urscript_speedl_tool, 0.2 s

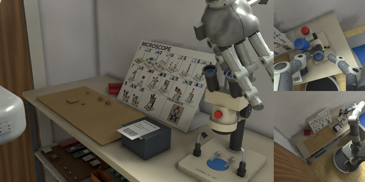R 222 164 604, 35 87 34, 32 24 -92, 46, tips 0 -36 176, 30 121 160, 0 33 178, -30 120 161. Base. Camera 473, 0 34 94, 100 -1 0

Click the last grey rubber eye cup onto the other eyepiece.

speedl(in_tool([-0.017, -0.012, -0.116, -0.03, -0.06, 0.00]), a=5)
rq_move(179)
set_thumb([0.000, 0.000, 0.000])
set_index([0.000, 0.002, -0.005])
set_middle([0.000, 0.000, 0.000])
set_ring([0.000, 0.006, 0.000])
set_base([0.000, 0.000, 0.00])
